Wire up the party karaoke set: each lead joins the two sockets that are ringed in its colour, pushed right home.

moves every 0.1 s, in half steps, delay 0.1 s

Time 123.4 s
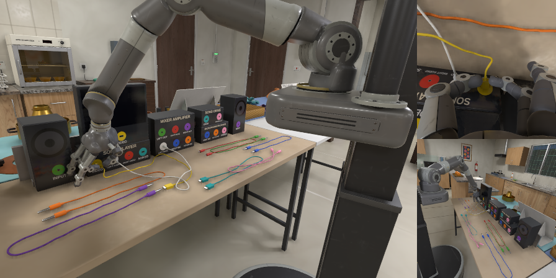C519 R402600446478595524435504424012t500480659i530595676m500515661r470594676e484464413

R479496513500492502500
R477498513500492502500
R475498513
R471496514
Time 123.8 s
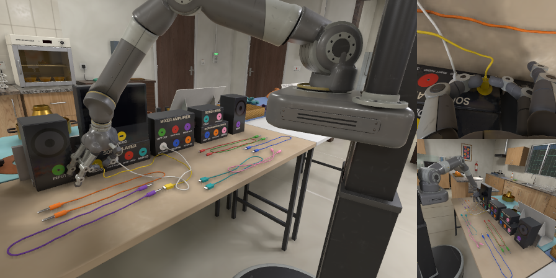C519 R402600446478595523437504422012t500480659i530595676m500515661r470594676e484464415

hold
R471494514
hold
R479498515
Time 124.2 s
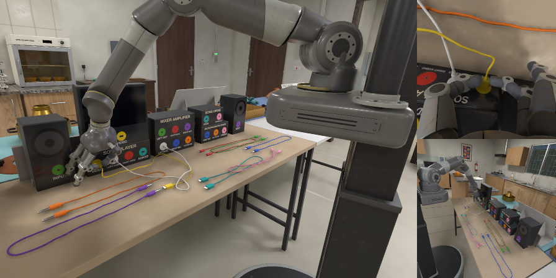C519 R401600446478595523438504422013t500479659i530595676m500515661r470594676e484464415

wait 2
R485500513t500513493m500480488
R489500511500498500500t500500501m500499500
R490500509t500498500m500501500
R494500504t500497500m500503500
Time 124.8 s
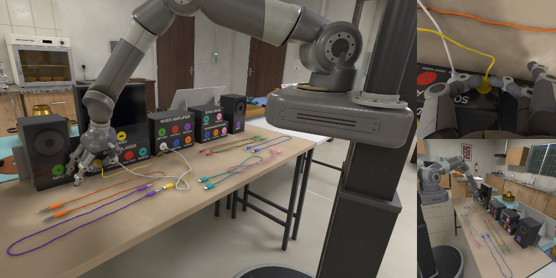C519 R401600446478595522438504422013t500479659i530595676m500515662r470594676e484464415

R500502498500500500500t500496500m500503500
R506502496t500492500i500509496m500509499r500506497
R508500494t500494499i500517491m500508499r500514493
R506498494t500499499i500517490m500504499r500522487
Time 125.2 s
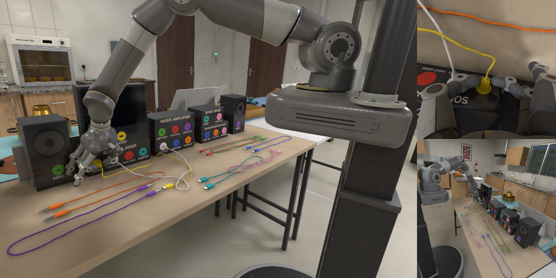C519 R402600446477595522438504421026t500473659i530600674m500522661r470598675e484463415

Rt500502499i500516489r500520487
Ri500514490r500515489
Ri500510492r500509493
Ri500506495r500505496
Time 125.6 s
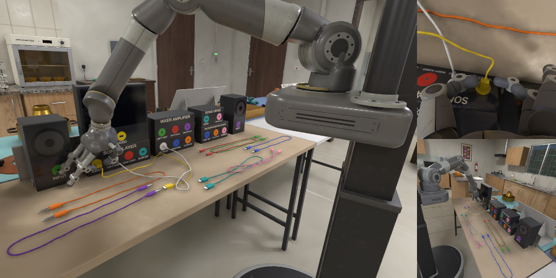C519 R402600445477595522438504421028t500473658i530621660m500524661r470621660e484463414

Rr500502498
Ri500505496
Rr500501499
Ri500503497m500499499r500504497
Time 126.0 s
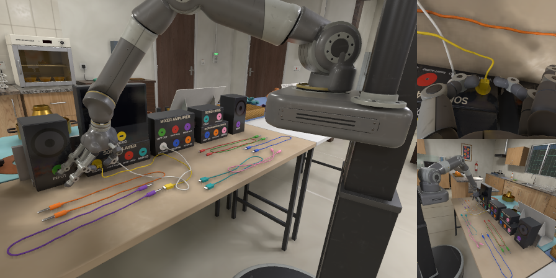C519 R402600445478595522438504421027t500474658i530622660m500524661r470622659e484463414

hold
Rr500502498
R502498500
R508488502
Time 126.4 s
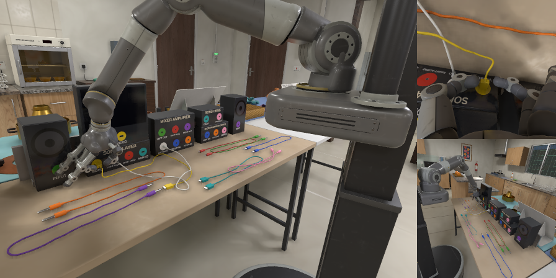C519 R402600445478595522438504421027t500474658i530625657m500524660r470625656e484463414

R520478505
R547470519506490498500
R572466536514480493500
R585468545518476493500
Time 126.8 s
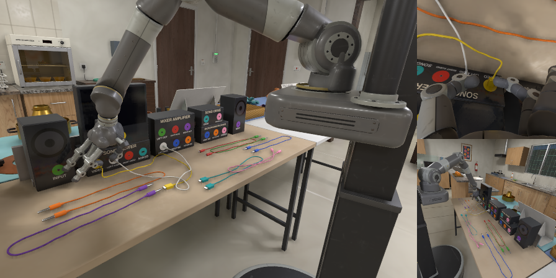C519 R410595448477594524443507418027t500474658i530625657m500524660r470625656e486456414

R587476551518472495500
R589482553518472495500
R589486555518474497500
R589488555516472499500
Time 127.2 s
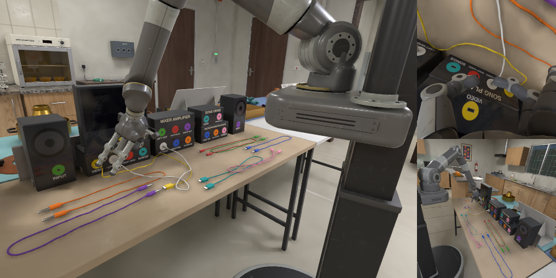C519 R429590459474591532462520410027t500474658i530625657m500524660r470625656e492444411

R589490557512472499500
R590492559508474502500e508486502
R592494559506474504500e507490522
R592496559502474506500e507492550
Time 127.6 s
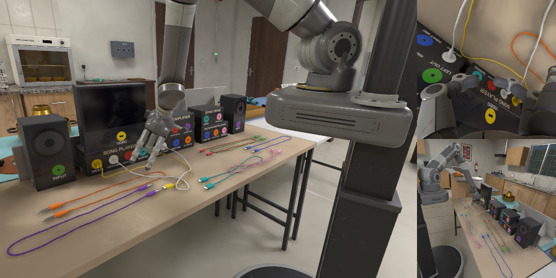C519 R449587472466588533481528406027t500474658i530625657m500524660r470625656e495440408

R590498561496472506500e510492578
R590500561490472505500e518492605
R590504561486472505500e525496619
R588504561484472505500e527508621
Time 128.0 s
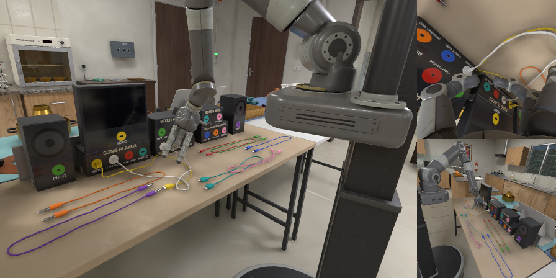C519 R467587483458588523498525403027t500474658i530625657m500524660r470625656e498438424

R590508559480472505500e533516624
R588510559476472503500e539524624
R586514559474472500500e541536616
R581520557474474498500e536548604
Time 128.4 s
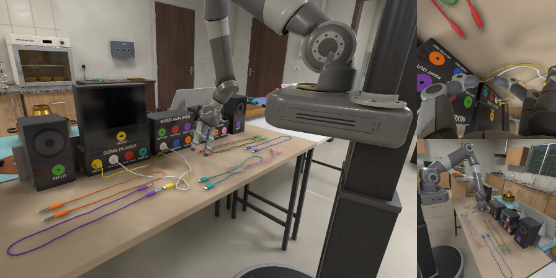C519 R489589497452588498521509403027t500474658i530625657m500524660r470625656e505441450

R577526554476476497500
R563532542480480497500
R544534530486486497500
R521526517494492498500
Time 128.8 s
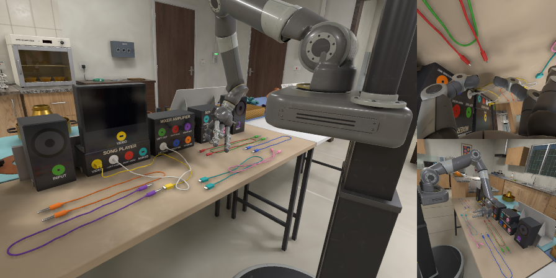C519 R503594506456587477537494407027t500474658i530625657m500524660r470625656e512452471

R506516506
R500508500
hold
hold
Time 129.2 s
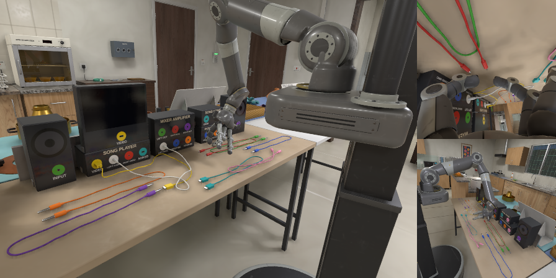C519 R506598508457586472540491409027t500474658i530625657m500524660r470625656e513457475

hold
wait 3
R500512502
R500524502
R500536502
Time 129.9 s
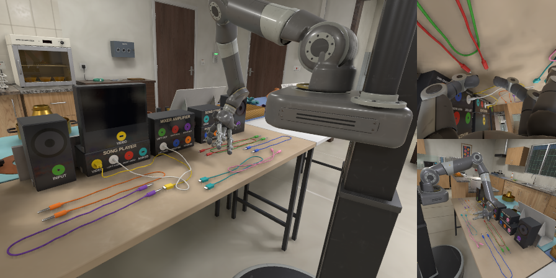C519 R506599509457586473540491409027t500474658i530625657m500524660r470625656e513458476

R498542502502498502500
R498540502
R500530500
R500520500
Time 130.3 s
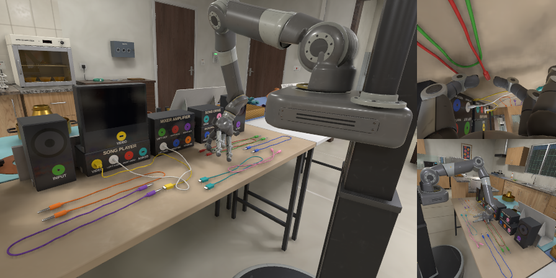C519 R506608509457586473541492409027t500474658i530625657m500524660r470625656e513465479

R500512502
R502510500
Rt500502501m500496500
Rt500503502m500495500
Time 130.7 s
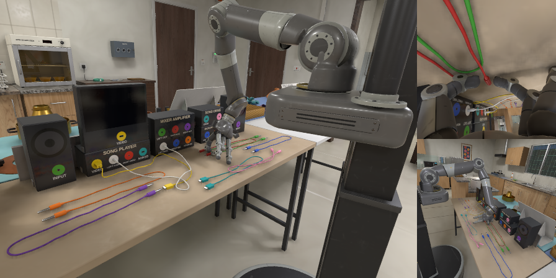C519 R505610509457586473541493409025t500475656i530625656m500524660r470625656e513467480

hold
Rt500502502m500495500
Rt500502501m500495500
Rm500495500
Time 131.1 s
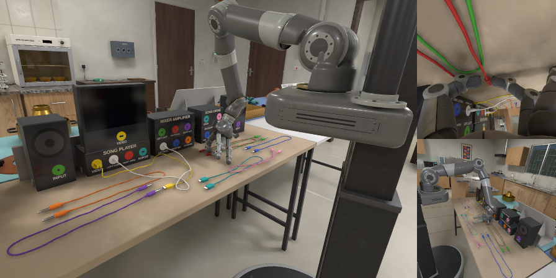C519 R505610510457586474541493409018t500478656i530626656m500519660r470625656e513467479

Rt500503501m500495500
Rm500495500
Rt500503502m500495500
Rt500503502m500495500
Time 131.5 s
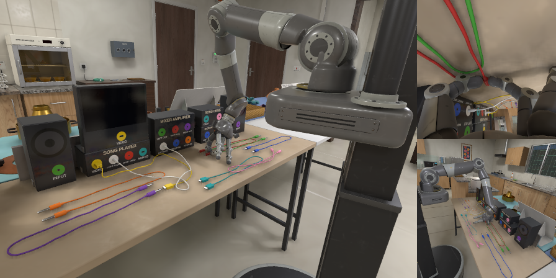C519 R506610510457586474541493409009t500481656i530626656m500512660r470625656e513467479

Rt500498502m500499500
Rt500506497i500496504m500487491r500496503
Rt500514492i500493506m500476482r500493506
Rt500520488i500493506m500469475r500493506
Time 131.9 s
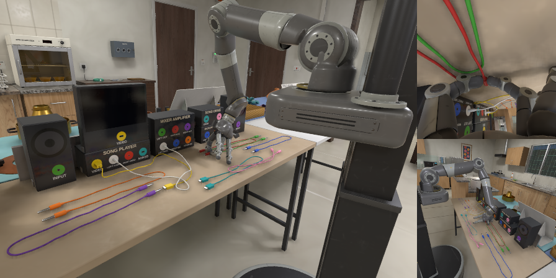C519 R506610510457586474541493409005t500481656i530625656m500510660r470624657e513467479

Ri500493506r500492506
Rt500521487i500493506m500468475r500492506
Ri500493506r500492506
Ri500493506r500492505
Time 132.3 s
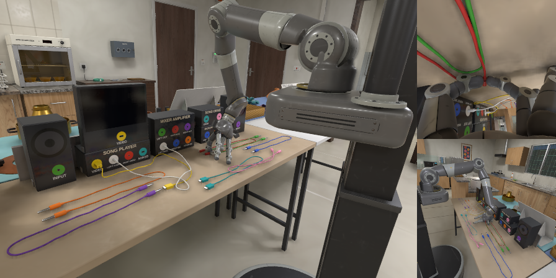C519 R506610509457586473541492409004t500482657i530623658m500510660r470614665e513467479

Ri500492506m500468474r500492505
R500506496r500492505
R500500496r500492505
R500490498i500492506r500493504
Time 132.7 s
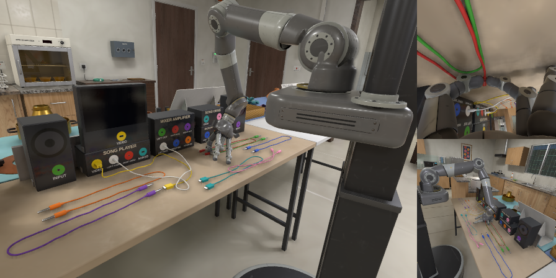C519 R506610509457586473541492409004t500482657i530622660m500509660r470605671e513467479

R498476500
R500466500t500521486i500492506
R500456500500500500500t500519488i500492505m500471478r500497501
R500452498t500515490i500492505m500475482r500495502
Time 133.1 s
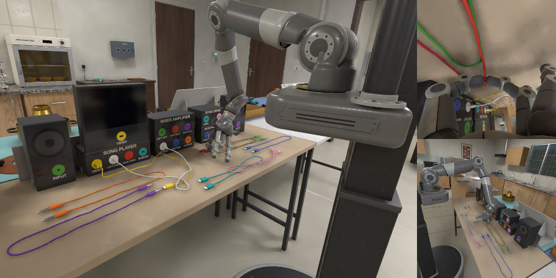C519 R506605509457586473541492409004t500482657i530614666m500510661r470598675e513463478

R498460500t500512493i500492505m500480487r500494503
R500476500t500510494i500492505m500483489r500495502e497486490
R500490500i500492505r500498500
Ri500491504r500500499
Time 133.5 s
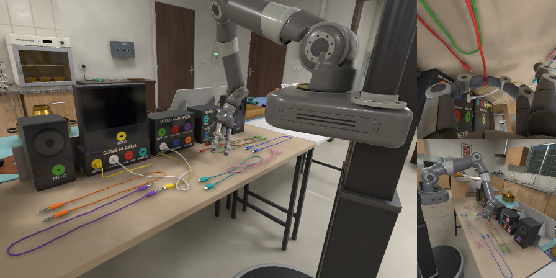C519 R506597509457586473541492409004t500482658i530605671m500510661r470593677e513457475

hold
Rr500502499
R500496500
R498484498
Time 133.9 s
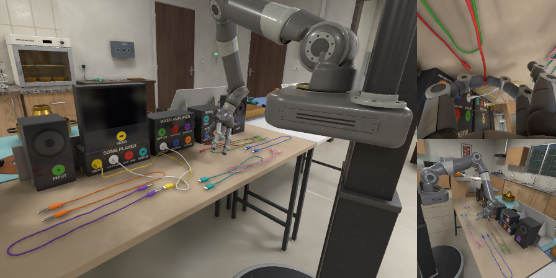C519 R506597509457586473541491409004t500482658i530595676m500509661r470592677e513456475

R494470492500502500500
R479454475500512500500
R463442456500524500500
R448446437500532500500t500511493m500482488r500502500
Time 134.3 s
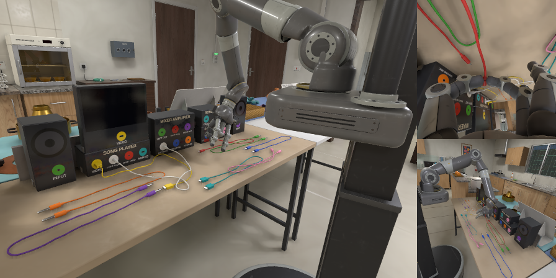C519 R503590507456586475537492407004t500482658i530594676m500509661r470593677e513450471

R438462429500536500500t500514492m500479486
R432478428500536502500t500516490m500476483
R432490426500536502500t500518489m500473480e484462425
R432498426502536500500t500519487m500470477
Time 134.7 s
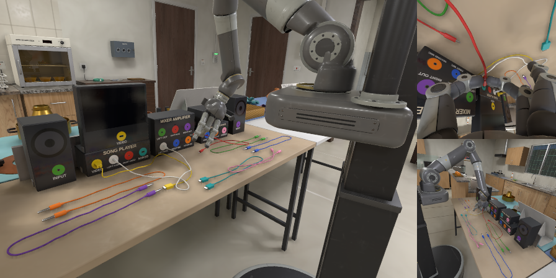C519 R490581492450586488511492401004t500482658i530595676m500510661r470595676e512435455

R428504424502534500500t500521485m500467473
R428512428500534500500
R428518432500536500500
R426524434502538500500
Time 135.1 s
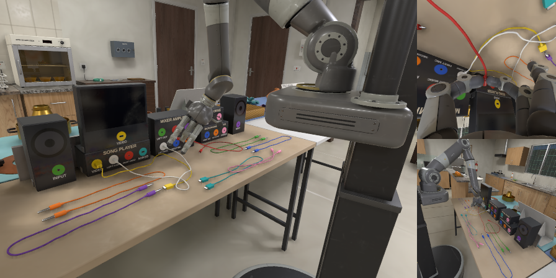C519 R474582476449586502484493402004t500483658i530595676m500510661r470595677e507431438

R424528436502536502500
R423534442502536502500
R423540448502536500500
R419544457504536500500
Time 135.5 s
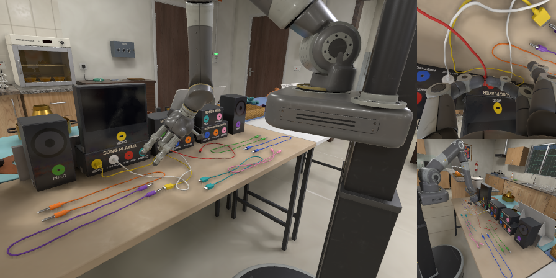C519 R458589462452586517456493410004t500483658i530595676m500510661r470595677e499435420

R420546467504536500500
R429542484502528500500
R442532501502518502500
R461518514
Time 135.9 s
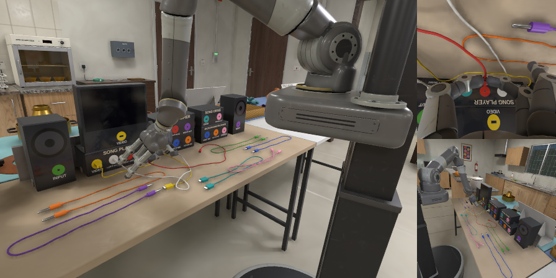C519 R441598455459586530435495424004t500483658i530595676m500510661r470595677e491448402

R477506517
R485500517500500500500i500499501m500469476r500499500
R487500515t500517488i500496502m500473480r500497501
R490500509t500514490i500492503m500478485r500495502
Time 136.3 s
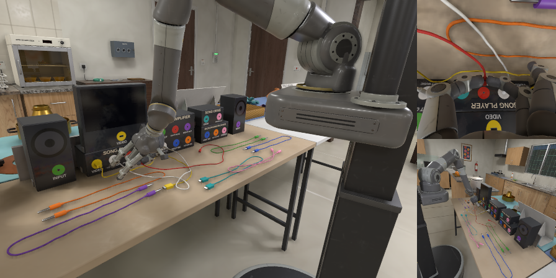C519 R435601458460586532432495427004t500483658i530595676m500510661r470595677e489452402

R496500504t500511493i500494502m500483489r500495502
Rt500510493i500499500m500484490r500498500
Ri500504499r500501499
Ri500505498r500504498
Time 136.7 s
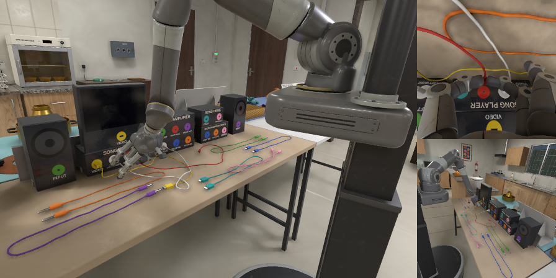C519 R434601459459586532432495427004t500482658i530588679m500510661r470589678e488453403

hold
hold
R494498506
R489498511
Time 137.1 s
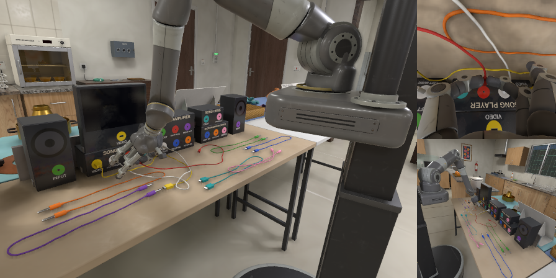C519 R434601459459586532432495427004t500482658i530593677m500510661r470593677e488453403

R485498515
R483498519
R481496521
R481496519
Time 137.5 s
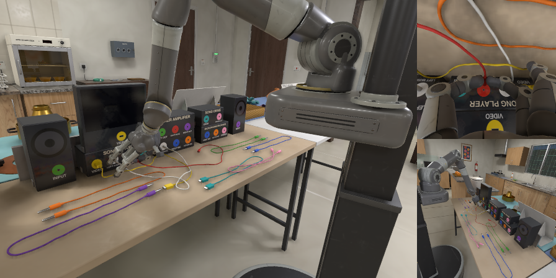C519 R431600462459586532432495427004t500482658i530593677m500510661r470593677e488453407

R485498515t500512494i500501500m500481488r500501500
R491498511
R494500506
R496500504
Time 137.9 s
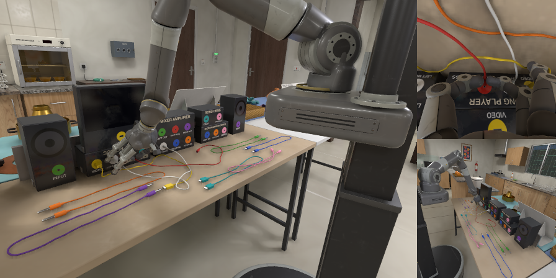C519 R428600466460586532432495427004t500482658i530594676m500509661r470594677e488453410

R496500504
R496498504
R496500504
R494500504
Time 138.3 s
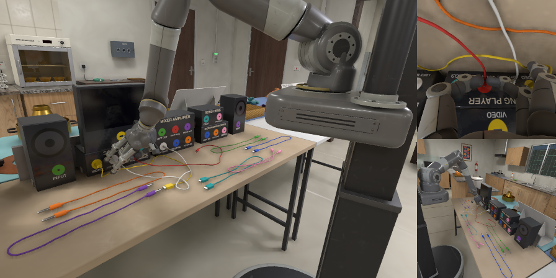C519 R427600467459586532432495427004t500483658i530594676m500510661r470594677e487454411

R494498506t500514492m500478485
R492498508t500516490m500474482r500501500
R490498509t500518488m500472479
Rt500520487m500469476
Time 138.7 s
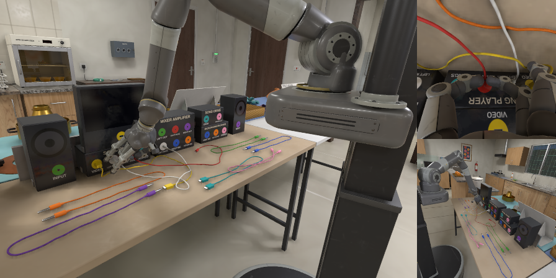C519 R426600467460586532432495427004t500482659i530594676m500509661r470594677e487454412

R492500504t500522485m500466473
Rt500523484m500465471
R494500506
Rt500524484
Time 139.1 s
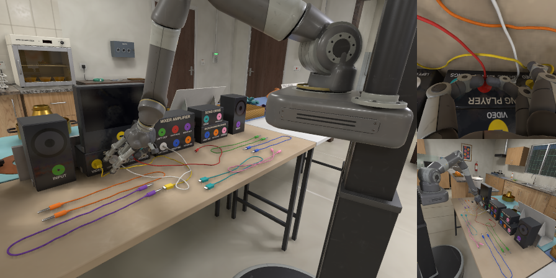C519 R426600467460586532432495427004t500482659i530594676m500509661r470595677e487454412

hold
R494498506
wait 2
R496500504i500501500r500501499
R498500502t500518488i500508496m500473479r500504498
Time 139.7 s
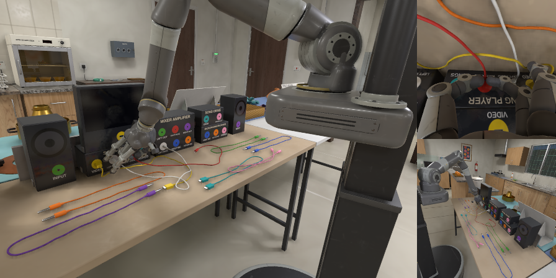C519 R426600467460586532432495427003t500483659i530594676m500510662r470595676e487454412

Rt500506495i500517491m500492492r500518489
R500500502t500497499i500520488m500507498r500521488
R500504498496496502500t500496500i500518488m500510499r500520487
R502508494494494502500t500495500i500513490m500510500r500514489
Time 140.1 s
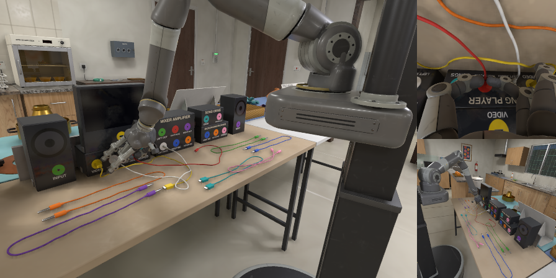C519 R426600468459586532432495427004t500483658i530607671m500510661r470606671e487454412

R502510496494494502500t500497500i500509492m500505500r500507494
R502510494494494504500m500501500r500505496
R502506496496496502500
hold
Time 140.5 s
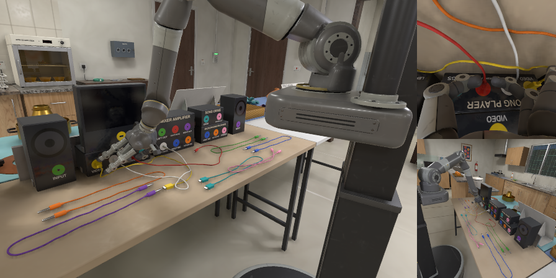C519 R426602466456586526436490424017t500479658i530623658m500519660r470623659e488454419

R500500500
Rt500505500m500496500
Rm500495500
Rt500505500m500495500
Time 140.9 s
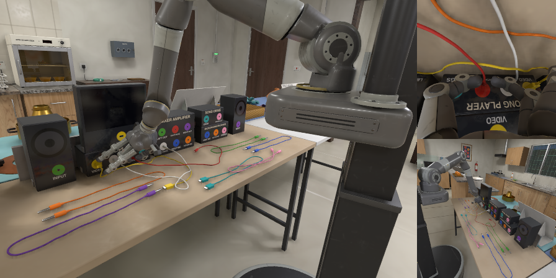C519 R426602466456586525436490424017t500479658i530624657m500519660r470625657e488454420

Rt500504500m500495500
Rt500503500m500495500
Rt500498500m500495500
Rt500499500m500499500
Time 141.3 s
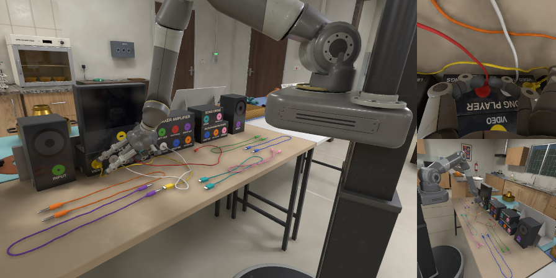C519 R426602466456586525436490424005t500484658i530624657m500512660r470625657e488454420

Rt500507496i500497503m500489494r500497503
Rt500515492i500494505m500479486r500493506
Rt500520487i500493506m500472478r500493506
Rt500520487i500492506m500472478r500492506
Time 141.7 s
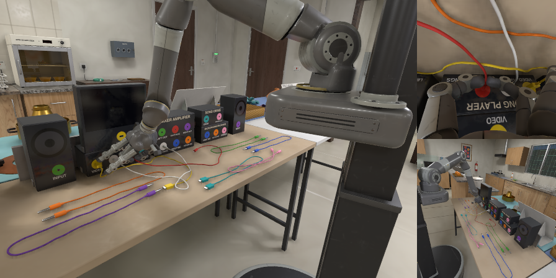C519 R426602466456586525436490424000t500485657i530622659m500509659r470622659e488454420

R496500500t500521486i500492506m500470476r500492506
R494498502i500492506m500470477r500492506
R494498504t500520487i500492505r500492505
R494498508i500492505r500492505
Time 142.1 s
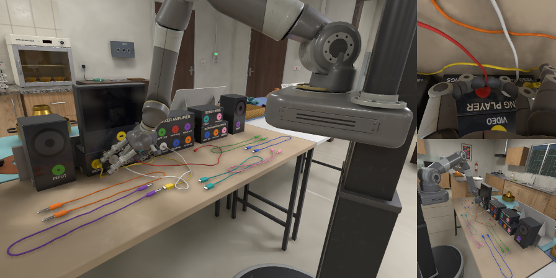C519 R426602466456586525436490424000t500487656i530612667m500509658r470612667e488454420

R493500510i500492505r500492505
R491500511i500492505r500492504
R489500511i500492504
R484498509
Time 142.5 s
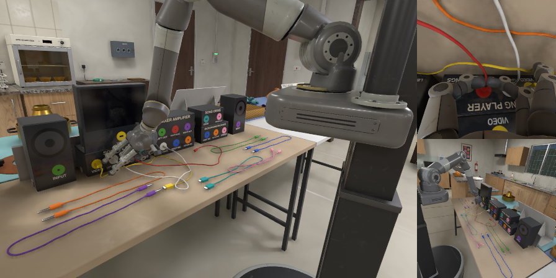C519 R426603467456586525436490424000t500487656i530603673m500509658r470602673e488454421

R485494513i500496502r500495502
R485492515i500497501
R485492519
R485494521
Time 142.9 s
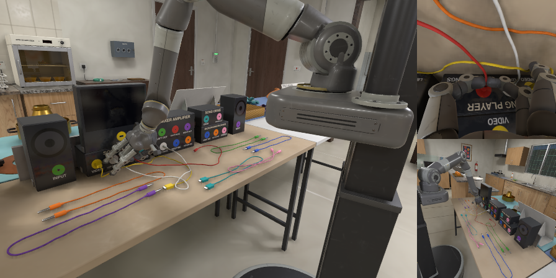C519 R425603467456586526436490424000t500487656i530597676m500509658r470596675e488454421

R487496519
R485496521
R483494521
R481492521
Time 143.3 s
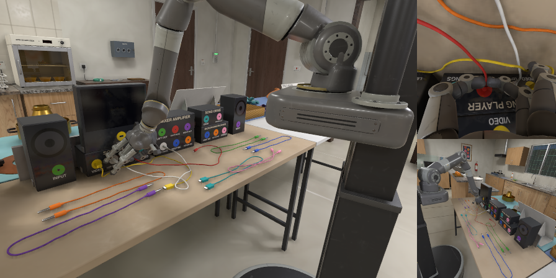C519 R425603468456586525436490424000t500487656i530595676m500509658r470595676e488455422

R481492523
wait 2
R487494517
R491496513
R496498506
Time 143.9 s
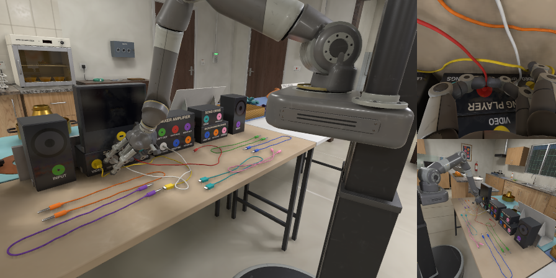C519 R425603468456586526436490424000t500487655i530595676m500509658r470595676e488455422

R500498502
R502500500
R504500500
hold
